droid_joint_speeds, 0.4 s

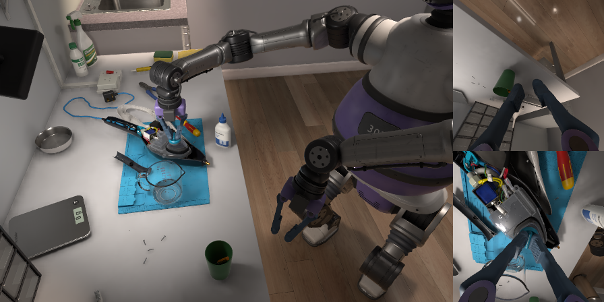R joints 63 50 -53 73 -112 98 143, 570 -434 113, 2 -1 -100, -80 60 -2, 5. L joints 114 9 -127 90 -91 51 -75, 577 43 149, 42 -2 -91, -36 92 -18, 17. Torso joints 133. Camera 934 297 800, -45 -57 -69, -78 62 -1

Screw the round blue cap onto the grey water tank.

[-0.02, 0.01, 0.00, 0.00, 0.00, -0.02, -0.01, 0.30, 0.00, 0.00, 0.00, 0.00, 0.00, 0.00, 0.00, 0.43, 0.000]
